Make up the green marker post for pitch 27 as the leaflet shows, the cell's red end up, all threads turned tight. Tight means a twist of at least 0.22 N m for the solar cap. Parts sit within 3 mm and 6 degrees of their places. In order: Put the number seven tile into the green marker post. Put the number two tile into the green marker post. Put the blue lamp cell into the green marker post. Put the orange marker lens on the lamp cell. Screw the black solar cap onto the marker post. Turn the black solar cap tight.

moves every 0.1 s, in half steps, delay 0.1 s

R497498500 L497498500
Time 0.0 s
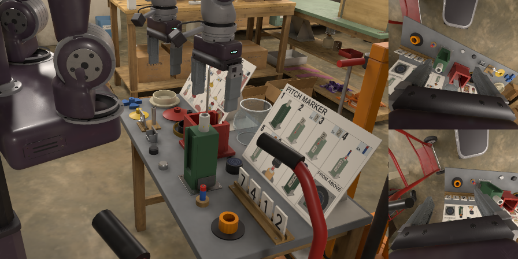C529 R510589436501600500439500579094e459486425 L480595500500600500439500579094e427492499

B504502494
B513508480
B525515463
B536520449
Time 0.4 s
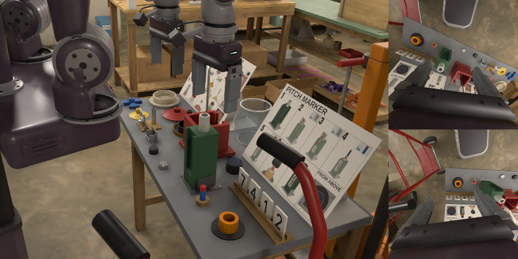C529 R510589434501600501442500581094e459485426 L482595500501600501442500582094e429492501

B541523442
B541523442
B537521447
B526515461
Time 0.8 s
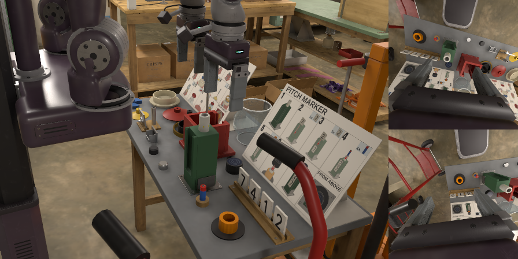C529 R516589438501600500457501590094e463486436 L499595507500600499457501590094e445492514

B514508479
hold
hold
hold
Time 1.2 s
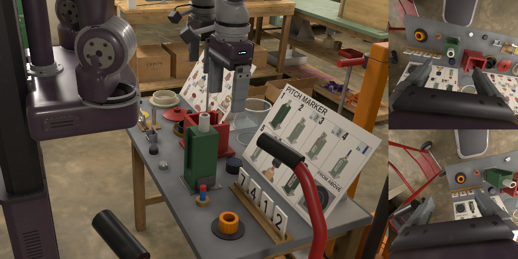C529 R516589436501600500462500592094e464485439 L504595506500600500462500592094e452492519

hold
hold
hold
hold
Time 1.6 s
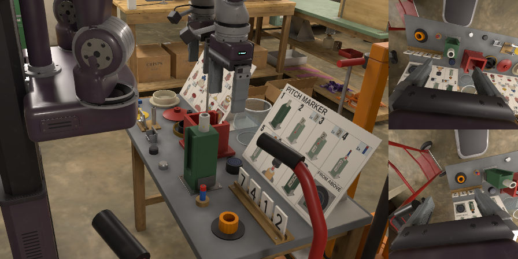C529 R517589436501600500462500592094e465486439 L504595506500600500462500592094e453492519

L496498499
hold
R497498500500500500497
R501506508500496500500 L489498512
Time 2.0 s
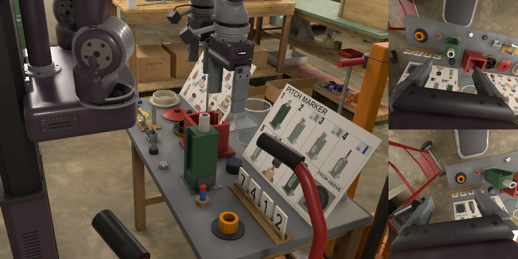C529 R516589436501600500462500592094e465486439 L504595506500600500462500592094e453492519

R505516518500488500495 L475498528
R509528529499478501500 L460500548
R514538539500470500494 L447500563
R515542543500468500500 L439498572
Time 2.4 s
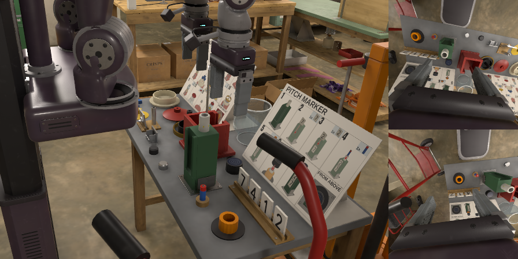C529 R518594441500600499451500587080e469487440 L498595514501600500462501592094e449491521

R515544546501466499495 L435498576
R515546546501464499500 L434498575
R518548546501464499494 L432498576
R518548546501466499500 L435498573
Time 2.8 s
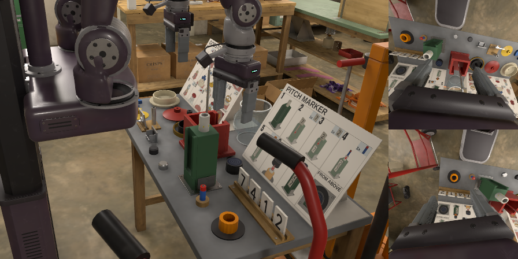C529 R522604450499600499430500571069e480491444 L485595530501600499462501592094e439487528

R518548546501464499495 L439500569
R517546544501464499500 L450500557
R517546544501464499495 L462500543
R520546544503466500500 L476498527
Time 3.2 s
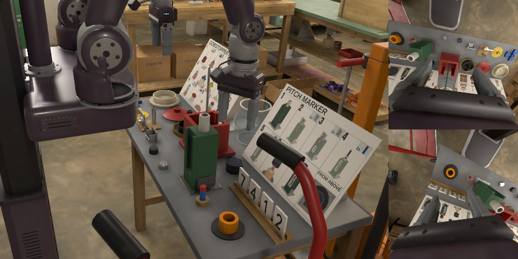C529 R527615460500600499414500551059e492497450 L474595544501600499462501592094e430485531

R520548544503466500494
R520548544501464499500
R518546546501464499495
R517546544501464499500
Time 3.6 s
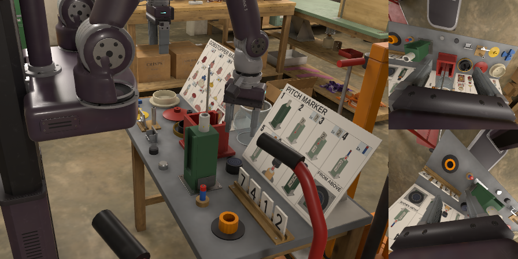C529 R531626470499600499403499526048e501506458 L472595546501600500462500592094e429485531

R517548544501464499495
R518548546501464499500
R518546546503466497494
R520546544504466498500
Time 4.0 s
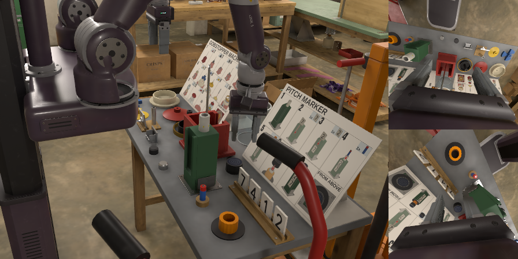C529 R535637480499600499400499500037e507516466 L472595546500600500462500592094e429485531

R518546543503464500495
R518554543501464499500
R518564546501464499500
R516574539501470499500
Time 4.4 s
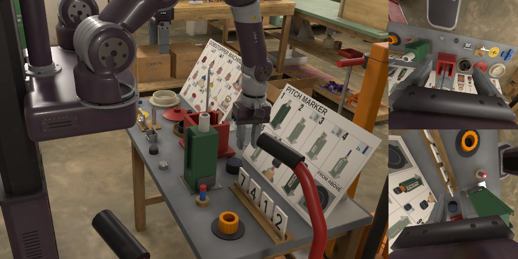C529 R540648490499600499404499473032e512527473 L472595546500600500462500592094e429485531

R512582529501478499500
R507574517501486499500
R503556505503494497497
R499534499
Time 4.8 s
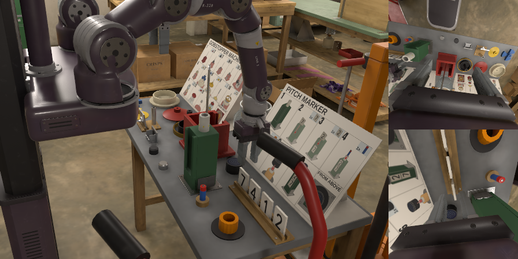C529 R542665495499600499409499460032e516544479 L472595546500600500462500592094e429485531

R497512497
hold
R500498500
hold
hold
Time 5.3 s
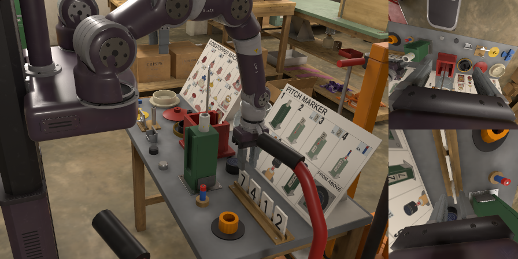C529 R542668495500600500409500460029e517548479 L472595546500600500462500592094e429485531

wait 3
R497496500 L496498499
hold
R497498497
hold
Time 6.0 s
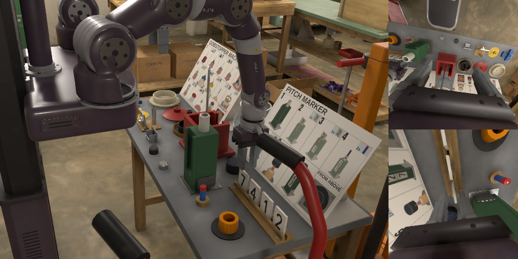C529 R542667495500600500409500460029e517547479 L472595546500600500462500592094e428485531

hold
R496518502499502501500
R493536505499504501500
R495542503 L499498499
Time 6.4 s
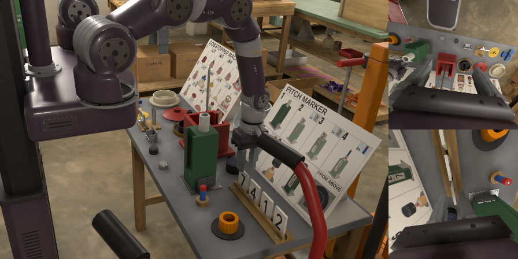C529 R542670496499600500408499460029e517549480 L472595546500600500462500592094e428485531

R497536500
R497520500
hold
R499498499
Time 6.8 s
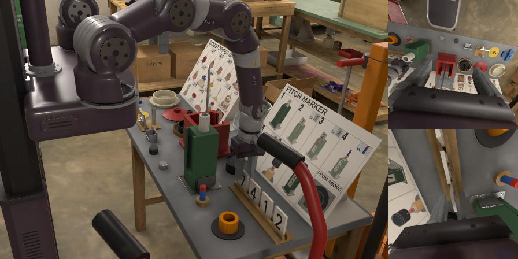C529 R541677496499600500408499461029e518556481 L472595546500600500462500592094e428485531

hold
R499500499500500500470
hold
R499498499
hold
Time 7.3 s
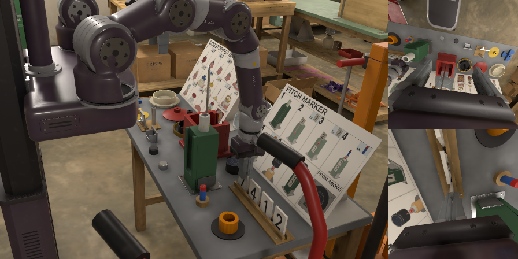C529 R541677496499600500408499461005e518556481 L472595546500600500462500592094e428485531

hold
hold
R500476497
R500450497
R500426494
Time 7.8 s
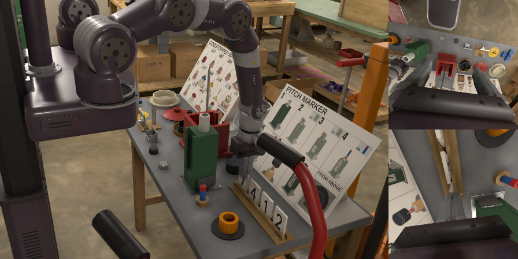C529 R541675496500600500408500461005e518554481 L472595546500600500462500592094e428485531

R498410493500500500500
R487406488
R471406482
R453414474
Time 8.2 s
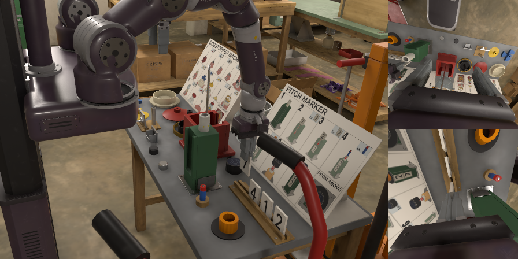C529 R540657494500600500408501461005e514537478 L472595546500600500462500592094e428485531

R439424470 L499498499500500500500
R433428467
R431428466499498501500
R429430472
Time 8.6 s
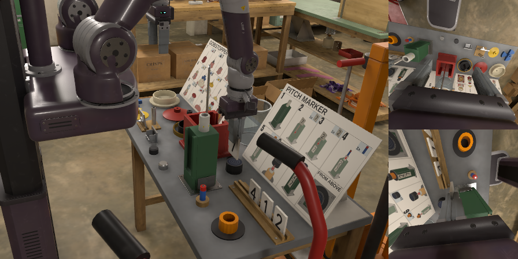C529 R529640488501600500408501461005e505519473 L472595546500600500462500592094e429485531

R428434482
R426450512
R427470543
R437488565500498503500 L497500500
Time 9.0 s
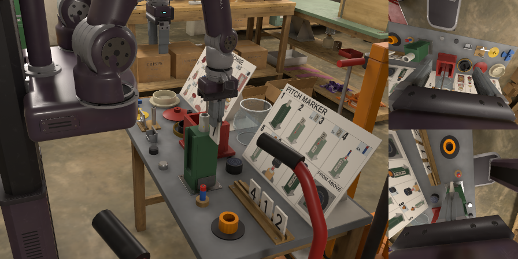C529 R513627486501600500408501461005e492505469 L472595546500600500462500592094e429485531

R452502572
R463506563
R474506544
R486502522
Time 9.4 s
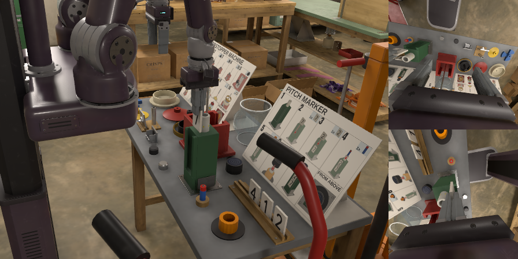C529 R502626500500600499408500460005e484506478 L471595546500600500462500592094e429485531

R495500506
hold
hold
R497510503
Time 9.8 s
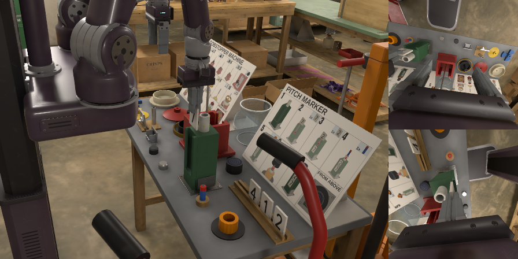C529 R501627503499600500408500460005e484506479 L471595546500600500462500592094e429485531

R495522506
R495524506
R496522504
R497520500
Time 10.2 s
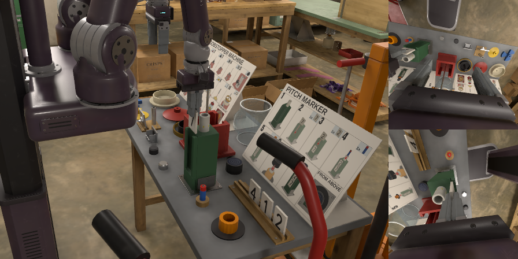C529 R500630504499600500408499460005e485509482 L471595546500600500462500592094e429485531

R499522499
R500532500501498499500
R500540500
R500540500
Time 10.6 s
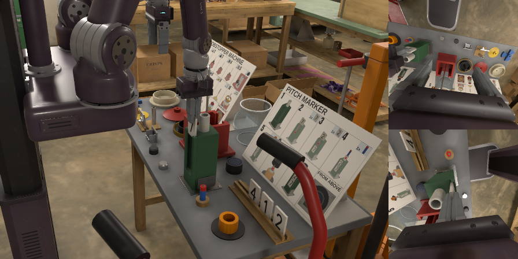C529 R500635504499600500408499460005e487514485 L471595546500600500462500592094e429485531

R500534500
R500520500
hold
hold
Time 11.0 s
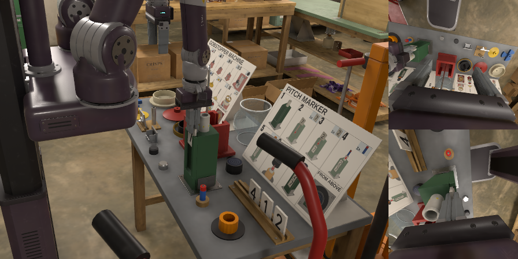C529 R500644504500600500409500459005e489520489 L471595546500600500462500592094e429485531

hold
R500498500500500500510
R500498500500500500508
hold
hold
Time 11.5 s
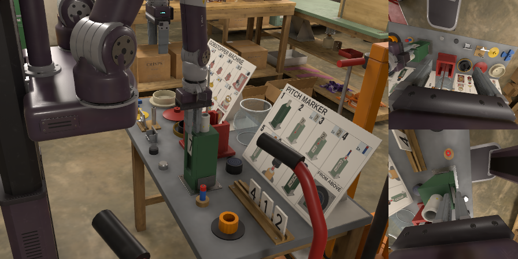C529 R500644504500600500409500459013e489520489 L471595546500600500462500592094e429485531

hold
hold
R502478491
R504460480
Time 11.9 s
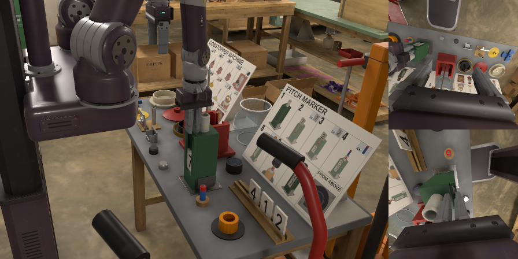C529 R500644504500600500409500459012e489520489 L471595546500600500462500592094e429485531

R518462452
R534476423
R546490409
R554498409500500500504
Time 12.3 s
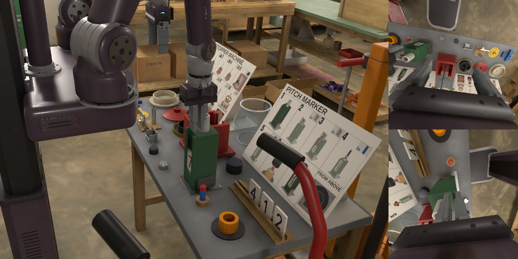C529 R504637495500600500409500459013e491513480 L471595546500600500462500592094e429485531

R565508421
R574518432499500499507
R579526441
R583530445499500499510
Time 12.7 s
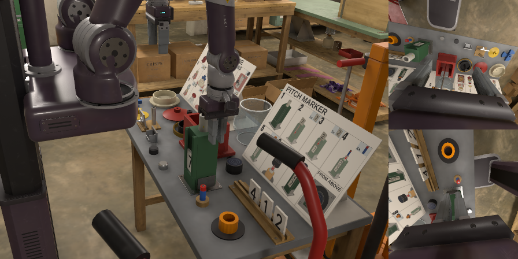C529 R518638478500600501409500459013e502514468 L472595546500600500462500592094e428485531

R587530447
R587530447499500499503 L499498499
R585530447
R585532447499500499503
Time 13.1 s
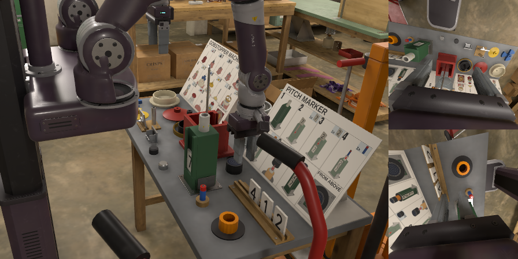C529 R537645466499600501409499460026e514523458 L472595546500600500462500592094e428485531

R582538450
R577546453
R559562464
R537574477
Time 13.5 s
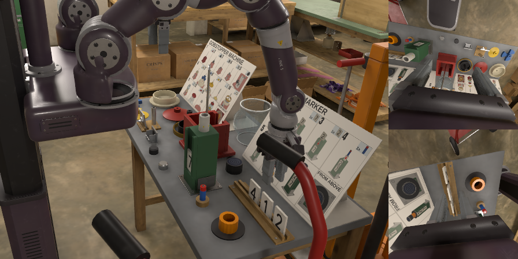C529 R555654455499600500409499460029e523535450 L472595546500600500462500592094e428485531

R516566488
R504548496
R499526499
R497508500500500497500
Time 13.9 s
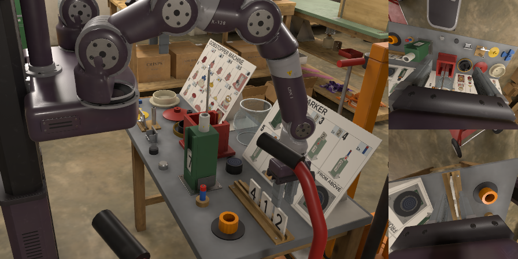C529 R561668452499600500409499460029e528549448 L472595546500600500462500592094e428485531

hold
hold
hold
hold
R500516497500502500500
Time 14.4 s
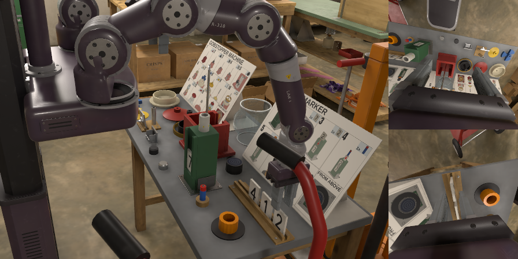C529 R560669452500600500409500460029e528550448 L472595546500600500462500592094e428485531

R502534494
R502540494
R500534497
R497518500
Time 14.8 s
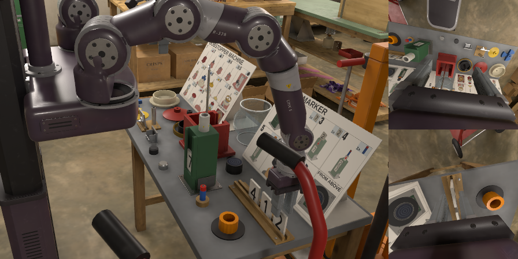C529 R561675451499600500408499460029e529556447 L472595546500600500462500592094e428485531

hold
hold
hold
R499498499500502500471
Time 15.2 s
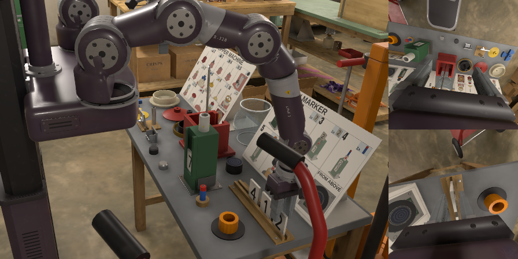C529 R561678451500600500408500460029e529558447 L472595546500600500462500592094e428485531

hold
hold
hold
hold
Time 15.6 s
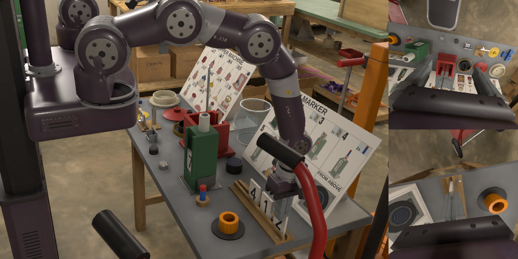C529 R561678451500600500408500461005e529558447 L472595546500600500462500592094e428485531

hold
R499476501
R499450501
R499424501
R493408502500498500500
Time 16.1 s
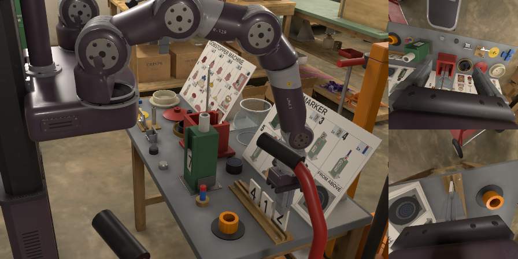C529 R561671451500600500408500461005e529554447 L472595546500600500462500592094e428485531

R475408513
R456414525
R439430539
R426442547
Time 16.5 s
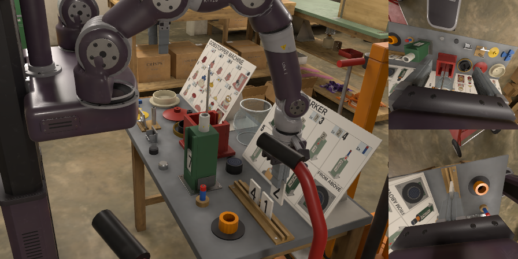C529 R555652455501600500408501460005e523535449 L472595546500600500462500592094e428485531

R421448550e462436536 Le500502500
R419450549
R419452549
R419452549
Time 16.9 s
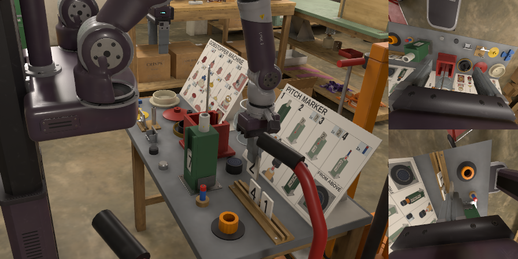C529 R539641466501600500408501460005e514521457 L472595546500600500462500592094e428485531

R419452549
R419452549500498503500
R421456553
R423462557
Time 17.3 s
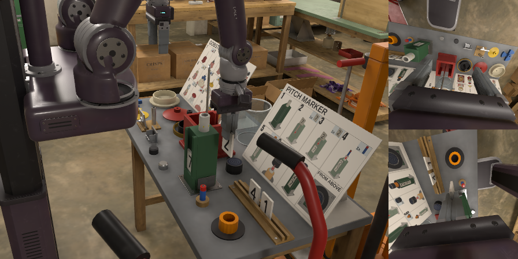C529 R522631476501600500408501460005e501510464 L472595546500600500462500592094e428485531

R426472568
R432486576
R441498581
R452506578501500501500
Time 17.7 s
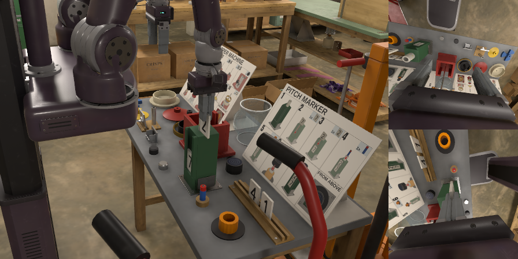C529 R507626492501600499409500460005e489504472 L472595546500600500462500592094e428485531

R463508563
R474506544
R486502522
hold
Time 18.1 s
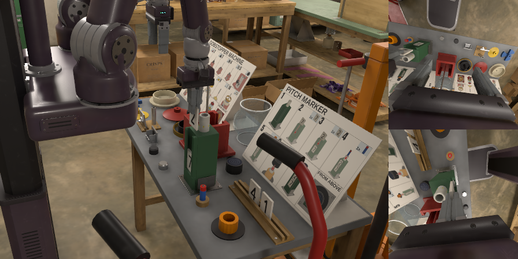C529 R500628504500600500409500460005e484507481 L472595547500600500462500592094e428485531

hold
R499498499
R499500499
R499512499
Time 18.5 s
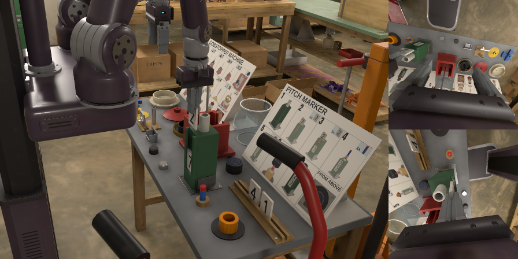C529 R500628504500600500408500460005e484507481 L472595546500600500462500592094e428485531

R497526497
R497526497
R499524499
R499532499
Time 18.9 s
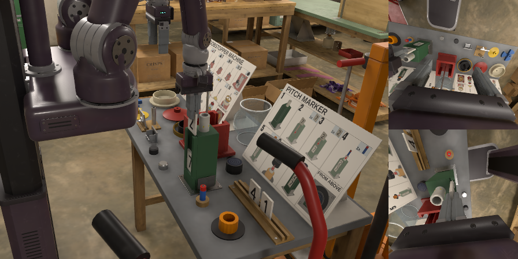C529 R500633504500600500409500460005e485510483 L472595546500600500462500592094e428485531

R499542499
R500544497
R500540497
R499524499
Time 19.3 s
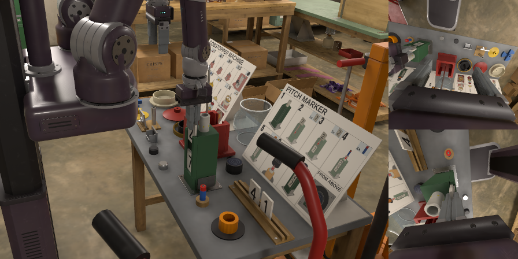C529 R500641504500600500409500460005e488517488 L472595546500600500462500592094e428485531

hold
hold
hold
R500498497500500500510
